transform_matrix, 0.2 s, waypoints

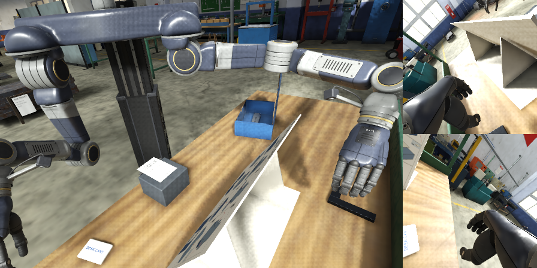R 481 -203 104, 25 6 -97, 93 25 26, 45, tips 15 17 124, 21 77 125, 4 77 125, -12 77 121, -28 80 109. L 437 535 142, 0 -1 -100, -64 76 -1, 49, tips 15 -15 125, 20 -79 126, 4 -79 125, -13 -80 122, -28 -81 109. Base. Camera 752 184 521, -85 7 -53, 13 99 -8
right matrix: -0.262 0.932 0.252 0.481 0.965 0.254 0.064 -0.203 -0.004 0.260 -0.966 0.104; gripper: 0.045; thumb: 0.015 0.017 0.124; index: 0.021 0.077 0.125; middle: 0.004 0.077 0.125; ring: -0.012 0.077 0.121; little: -0.028 0.080 0.109
left matrix: -0.764 -0.645 0.003 0.437 -0.645 0.764 -0.006 0.535 0.002 -0.007 -1.000 0.142; gripper: 0.049; thumb: 0.015 -0.015 0.125; index: 0.020 -0.079 0.126; middle: 0.004 -0.079 0.125; ring: -0.013 -0.080 0.122; little: -0.028 -0.081 0.109
base: 0.000 0.000 0.000

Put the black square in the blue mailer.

right matrix: -0.262 0.931 0.253 0.481 0.965 0.254 0.065 -0.203 -0.004 0.261 -0.965 0.104; thumb: 0.015 0.016 0.124
left matrix: -0.765 -0.644 0.001 0.422 -0.644 0.765 -0.002 0.572 0.001 -0.002 -1.000 0.112
